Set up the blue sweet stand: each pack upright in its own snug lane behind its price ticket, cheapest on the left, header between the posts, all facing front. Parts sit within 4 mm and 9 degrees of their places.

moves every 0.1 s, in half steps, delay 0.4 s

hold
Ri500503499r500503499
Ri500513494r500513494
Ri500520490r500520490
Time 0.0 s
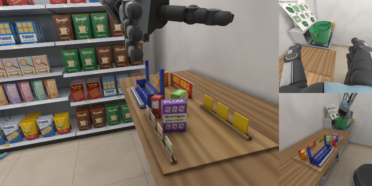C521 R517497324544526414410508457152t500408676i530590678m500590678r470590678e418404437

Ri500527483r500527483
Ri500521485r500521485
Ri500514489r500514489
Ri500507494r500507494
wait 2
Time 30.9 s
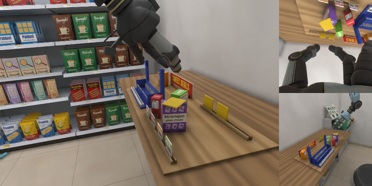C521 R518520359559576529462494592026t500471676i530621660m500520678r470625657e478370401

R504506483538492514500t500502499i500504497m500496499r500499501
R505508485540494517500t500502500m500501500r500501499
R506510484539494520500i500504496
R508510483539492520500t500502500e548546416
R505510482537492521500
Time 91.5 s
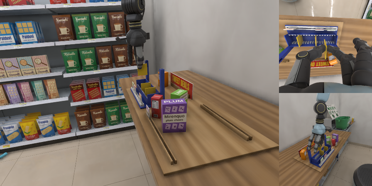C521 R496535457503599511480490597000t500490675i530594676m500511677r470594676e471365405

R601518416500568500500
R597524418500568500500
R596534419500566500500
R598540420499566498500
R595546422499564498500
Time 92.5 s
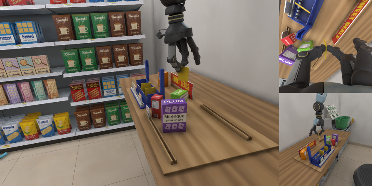C521 R543537419511599503578489562000t500490675i530594676m500511677r470594676e484366393

R533548474501524497500
R520542483501512497500
R507526493
hold
hold
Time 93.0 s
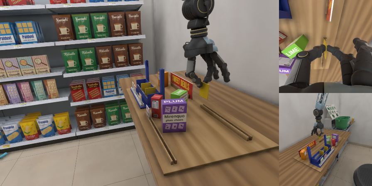C521 R560551404512599498596489525000t500490675i530594676m500511677r470594676e491384391

hold
R498502501
R497508499501498497500
R497518499
R497526499
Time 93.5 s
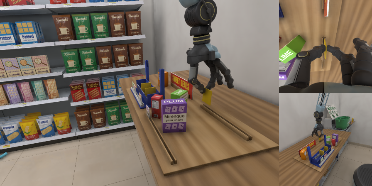C521 R562556403513599498597488522000t500490675i530594676m500511677r470594676e493390390

R500530500
R500526500
R499514498
Rt500518491m500469483
R500500500
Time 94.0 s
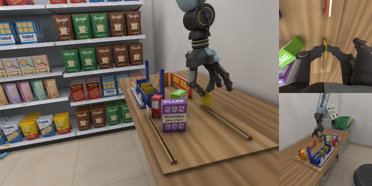C521 R561560403514599498596487523000t500490675i530594676m500511677r470594676e493392390

hold
Rt500514494m500476488
Rt500505498m500492497
Rt500499500m500500501
Rm500501500
hold
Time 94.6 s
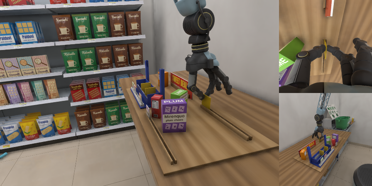C521 R561563403514599498596487523000t500490675i530594676m500511677r470594676e493396390

Rt500500499m500500499
Rt500496499i500504498m500502499r500504498
Rm500502499
hold
Rt500498500i500512494m500501500r500511494
R500496500t500498501i500516491m500500501r500518490
R500480500i500516490m500500501r500516491
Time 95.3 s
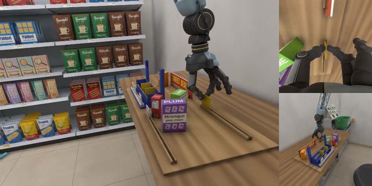C521 R561563403514599498596487523003t500487675i530595676m500513678r470595676e493396390

R500460500i500515489r500515490
R502444499499500503500i500512491r500510493
R504444500500500504500r500508494
R504478500500500507500i500504497r500504496
R503514498e504522500
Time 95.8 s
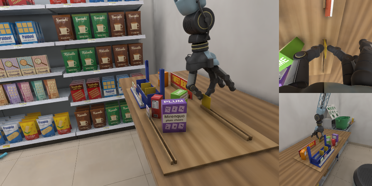C521 R561561403514599498596487523009t500483675i530612667m500515678r470613666e493394390

R502524499i500501499r500502498e500526504
hold
hold
hold
R499512498t500498500i500502498m500502500
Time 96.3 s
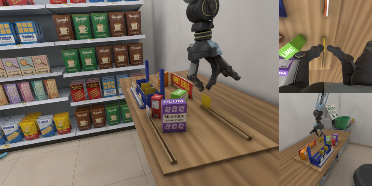C521 R562554403511599498597490523009t500483676i530624657m500515678r470621660e493388389

R497522499t500495500m500505500
R497528499
R500526500
R500522500i500503497
R498518501
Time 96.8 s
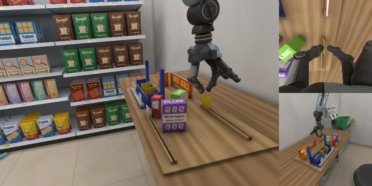C521 R562556403511599498597490523009t500482676i530623659m500515678r470623659e493390389

R498510501
hold
hold
hold
Rt500503500i500502498m500497500r500502498
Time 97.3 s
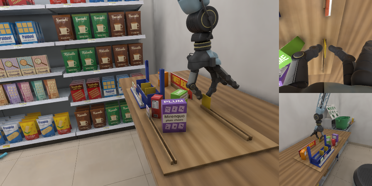C521 R562562403511599498597490523018t500478676i530623659m500520678r470623659e494396389

Rt500505500m500495500
Rm500495500
Rt500505500m500495500
Rt500505500m500495500
Rt500505500m500495500
Rt500505500m500495500
Rt500505500m500495500
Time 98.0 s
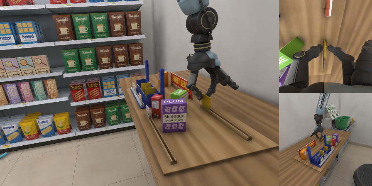C521 R562562403511599498597490523011t500482676i530621660m500516678r470622659e494396389

Rt500504498m500493497r500502498
Rt500511494i500499500m500481490r500499501
Rt500518490i500496503m500471483r500495504
Rt500519490i500493505m500470483r500492506
R500490500t500519490i500494504r500491507
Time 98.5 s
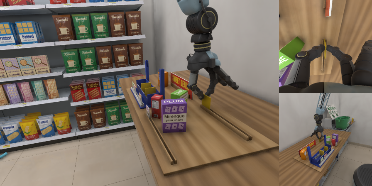C521 R562562403511599498597490523001t500487676i530621660m500511679r470622659e494396389

R500470500t500519491i500497502r500492506
R490448507501492502500i500499500r500492505
R473434520501482502500r500496503
R452428540500468500500m500470483r500496502
R428428558498452501500r500496502
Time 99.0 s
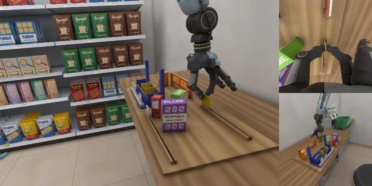C521 R562562403511599498597490523000t500488675i530609669m500509678r470614666e494396389

R412432571498442501500r500499500
R407438574498438501500
R405446578500436500500
R404452581501436502500
R401458583499434503500
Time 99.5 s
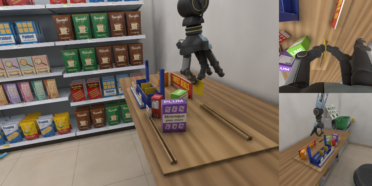C521 R552546411511599501589490544000t500488675i530602674m500509678r470603673e490377390

R400462581498432501500
R398470582500432500500
R398480585501432502500
R401498583499434503500
R408518576499438503500
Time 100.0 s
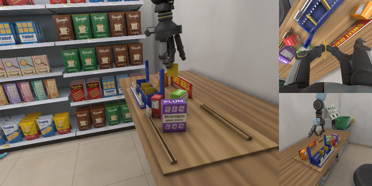C521 R528532431509599507550490586000t500488675i530602674m500509678r470601675e480360395

R427542561501450502500
R454562536500470500500
R479570516500486500500
R493564504
R500544500503500501500
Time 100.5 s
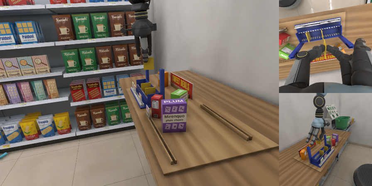C521 R502529453503599510492491599000t500488675i530602674m500509678r470601674e471357402

R501520497
hold
hold
hold
R504508502502500499500
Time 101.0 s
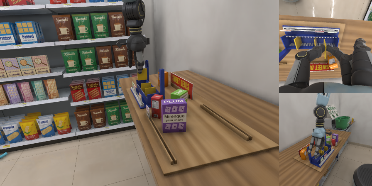C521 R495544458501600510477491597000t500488675i530602674m500509678r470601674e471371407

R507518503504500495500
R506524501
R503524501
R503526501
R503532501
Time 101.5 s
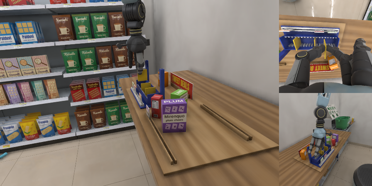C521 R496545458502599511478490597000t500488675i530602674m500509678r470601674e472372407

R503532501
R500532500
R499530498
R500530500
R500528500
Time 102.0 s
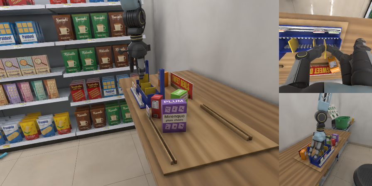C521 R497553459504599512478489597000t500488675i530602674m500509678r470601674e472378409

R499524498
R499514498
hold
hold
R499506498t500509496i500503498m500484493r500504498
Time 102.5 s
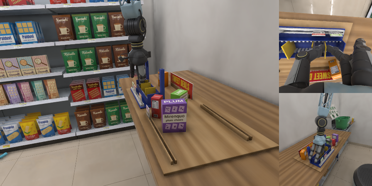C521 R497561459504599512477489597000t500488675i530602674m500509678r470601674e473386410

R499502498t500499500i500501500m500499500r500501500
R499502498m500501500
hold
Rt500499500
Rm500500499r500503498
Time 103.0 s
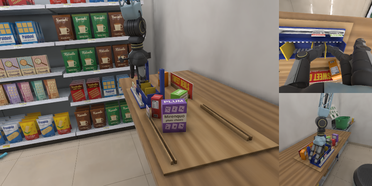C521 R497561459504599512477489597000t500489675i530602674m500509677r470602674e473386410

Rt500496500i500504498m500503499r500506497
hold
hold
R500496500t500499500i500503498m500501501r500505497
R500480500r500502499
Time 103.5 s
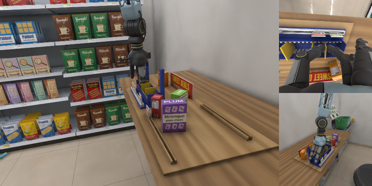C521 R497561459504599512477489597002t500486675i530603674m500512678r470600675e473386410

R500464500i500508495r500506496
R500454500i500511492r500509493
R502456499t500499501i500508494r500511492
R502472499i500508493r500508494
Ri500510492r500506495
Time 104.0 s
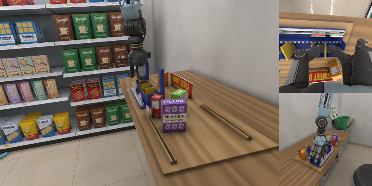C521 R497560459504599512477489597008t500483675i530606672m500515678r470608671e473385410

R500500500m500501500r500505496
Rr500505496
Ri500501498
R500494500t500499500m500502500r500505496
R502470499500502500500t500495500i500503497m500505500r500505495e493472497
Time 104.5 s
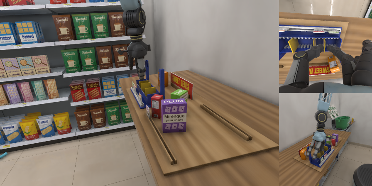C521 R497552458504599512477489597009t500482676i530619662m500515678r470616665e472377409

R504442495500506500500t500492500m500508500e490446492
R512420478499524503500t500489500i500505496m500510500r500505496e486424485
R522414460498544504500t500488500i500505496m500511500r500503497e484418482
R531428444498560504500t500488500i500502498m500512500r500504496
R535448437498568504500t500488500m500512500r500502498
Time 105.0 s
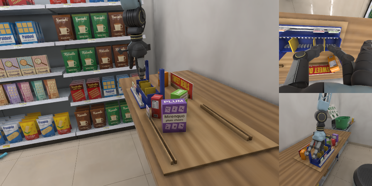C521 R497550459504599512478489597013t500481676i530620661m500517678r470621660e472375408

R538466433496572505500t500491500i500501499
R539474435496572505500m500505500
R539482435498572504500
R539486435499572503500
R538494433500572504500
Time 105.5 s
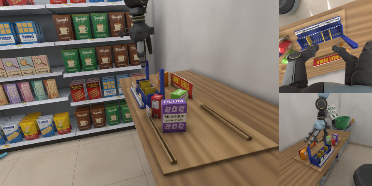C521 R503531448506599510518489598045t500465676i530623659m500534678r470624657e469357404

R539498435500572504500
R540500433500572504500
R536504434502572503500
R538508433502572503500
R538514433502570503500
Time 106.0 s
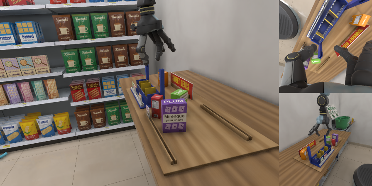C521 R512526431507600505575492566055t500460676i530623658m500538678r470625656e470352400

R539518435501570502500
R537524436503570501500
R536530438503570501500
R536538438503566501500
R531548444503558501500
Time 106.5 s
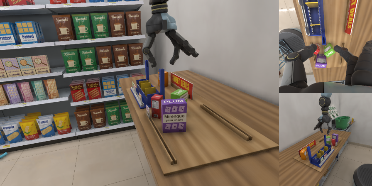C521 R523528413506600503600494506055t500460676i530623658m500538678r470625656e475353395

R525552453502548499500
R515554469502532499500
R509550485502518499500
R503532493
hold
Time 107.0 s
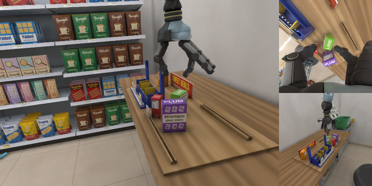C521 R532537397506600502585496447055t500460676i530623658m500538678r470625656e484361391

hold
hold
R499522498500502500500
R496542498
R496548498
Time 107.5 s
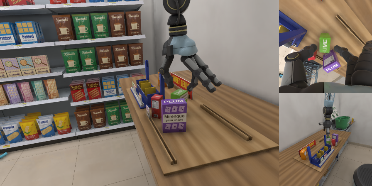C521 R534547393506600502575497434055t500460676i530623658m500538678r470625656e489370388

R499538498
R500522500
hold
hold
hold
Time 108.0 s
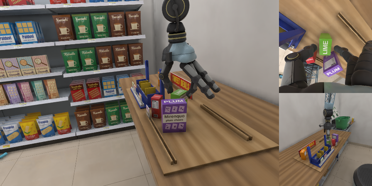C521 R534553392506600502575497433055t500460676i530623658m500538678r470625656e491375388

Rt500504500i500501499m500496500
Rt500508500m500493500
Rt500511500m500490500
Rt500502500i500502498m500498500
Rt500505499i500500499m500494499r500496503
Rt500507498i500496503m500490497r500493506
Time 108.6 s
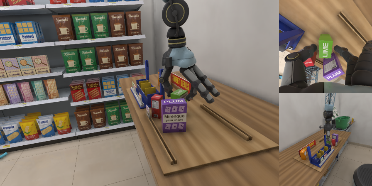C521 R534556392507600502575497433054t500460676i530623658m500538678r470625656e492378388

R499488498i500493506r500493506
R499464498i500493505m500492498r500492506e485468507
R500436500i500495504r500492506
R499416503501502497500i500496503r500492506
R500404514504514495500i500494504r500492505
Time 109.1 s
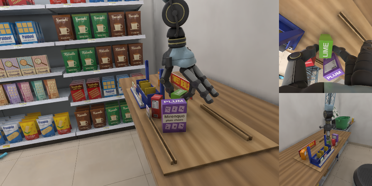C521 R534556393506600502575497433037t500469676i530618663m500529678r470622659e492378388

R497400540511534488500i500497502r500492505
R494404561516552485500r500492505
R492416572519562485500i500499501r500492505
R490428578521564489500r500492504
R487436580523566492500i500499500
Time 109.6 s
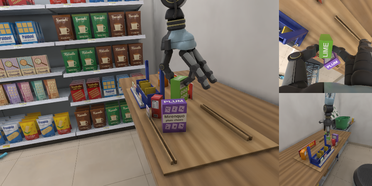C521 R534540394509600503572496431035t500469676i530609669m500528677r470610668e487363388

R480442580523566495500e496458472
R468446580522566498500i500502498r500497501e491464482
R457450585523566502500e478470500
R447454587520566506500e469472511
R441460586518566510500e483482504
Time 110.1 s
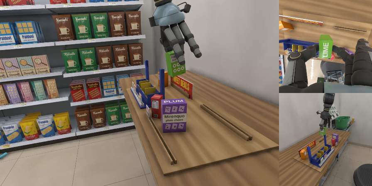C521 R532518412525596511526505404035t500469676i530605672m500528677r470598675e480343383

R440464584516564514500e501492490
R445470581514564517500e520508483
R448476581509564521500
R452486584504564524500
R454496587498562527500
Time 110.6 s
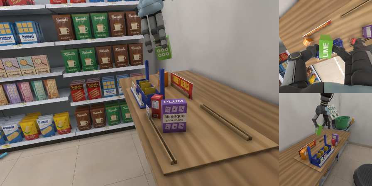C521 R520506434530595512466523409035t500469676i530601674m500528677r470595676e475336382

R456516583493562530500
R457542578489560531500
R462572563488548526500
R474596538493530514500
R488604515497512507500
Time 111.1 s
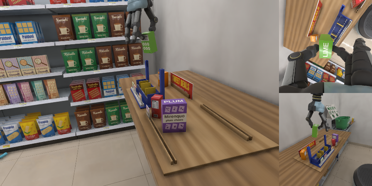C521 R506501455517599503418516445035t500469676i530601674m500528677r470595676e481343382

R497598502
R502584499502500499500
R500572500e496548519
R499552498e495534515
R501526497
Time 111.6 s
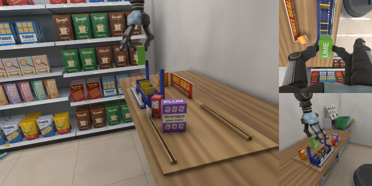C521 R498520469497600492403496478035t500469676i530601674m500528677r470595676e486369392

hold
hold
hold
R501506502502500499500
R502512503501500497500
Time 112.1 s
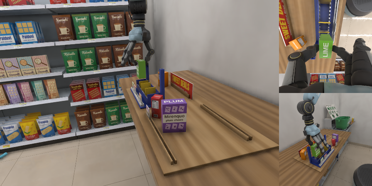C521 R498536469497600493402496478035t500469676i530601674m500528677r470595676e486382396

R501516502501500497500
R500514500
R501514494
R503514491
R501516490501500497500
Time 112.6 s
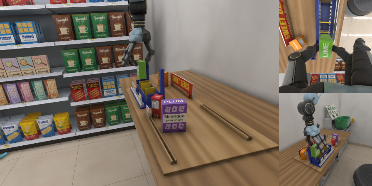C521 R498537469498600494402497478035t500469676i530601674m500528677r470595676e486382397

R497516495501500494500
R491516501503500491500
R489516502503500486500
R488516500503500486500
R490514499502500489500
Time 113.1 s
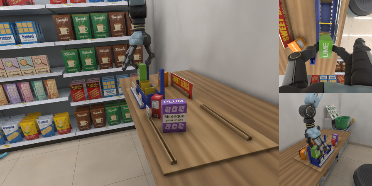C521 R499541468500600494402498478035t500469676i530601674m500528677r470595676e486385398

R496512498502500492500
R499512498
R496510498
R493510497
R497512499499500506500
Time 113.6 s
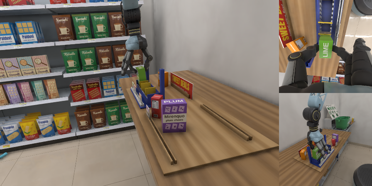C521 R496546468509600496403508478035t500469676i530601674m500528677r470595676e478383404

R506514501498500511500
R516518502497500514500
R516522502497500514500
R511518502498500511500
R508514502500500507500
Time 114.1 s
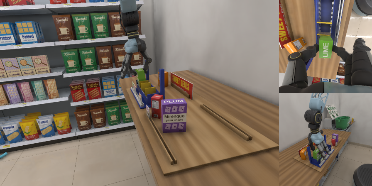C521 R495549468510599496403509478035t500469676i530601674m500528677r470595676e478385406

R503510501500500504500
R502506499
R500502500
hold
hold
